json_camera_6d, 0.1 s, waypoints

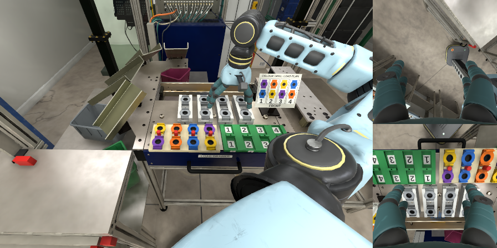R 144 -76 531, 0 67 74, -100 -1 1, 112, tips 19 -66 131, 19 66 131, -19 66 131, -19 -66 131. L -530 174 -81, 0 67 74, 74 -50 45, 112, tips 19 66 131, 19 -66 131, -19 -66 131, -19 66 131. Base. Head -42 48. Camera 504, 0 -67 -74
{"right": {"position": [0.144, -0.076, 0.531], "rotation": [-0.012, 0.744, -0.669, -1.000, -0.009, 0.007], "gripper": 0.112, "thumb": [0.019, -0.066, 0.131], "index": [0.019, 0.066, 0.131], "middle": [-0.019, 0.066, 0.131], "ring": [-0.019, -0.066, 0.131]}, "left": {"position": [-0.530, 0.174, -0.081], "rotation": [-0.668, -0.553, 0.497, 0.744, -0.497, 0.446], "gripper": 0.112, "thumb": [0.019, 0.066, 0.131], "index": [0.019, -0.066, 0.131], "middle": [-0.019, -0.066, 0.131], "ring": [-0.019, 0.066, 0.131]}, "base": [0.000, 0.000, 0.000], "head": [-0.732, 0.839]}

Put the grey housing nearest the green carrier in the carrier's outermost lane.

{"right": {"position": [0.146, -0.075, 0.533], "rotation": [-0.047, 0.742, -0.669, -0.999, -0.035, 0.031], "gripper": 0.112, "thumb": [0.019, -0.063, 0.131], "index": [0.019, 0.063, 0.131], "middle": [-0.019, 0.063, 0.131], "ring": [-0.019, -0.063, 0.131]}, "left": {"position": [-0.530, 0.174, -0.081], "rotation": [-0.668, -0.554, 0.497, 0.744, -0.498, 0.446], "gripper": 0.112, "thumb": [0.019, 0.066, 0.131], "index": [0.019, -0.066, 0.131], "middle": [-0.019, -0.066, 0.131], "ring": [-0.019, 0.066, 0.131]}, "base": [0.000, 0.000, 0.000], "head": [-0.716, 0.832]}
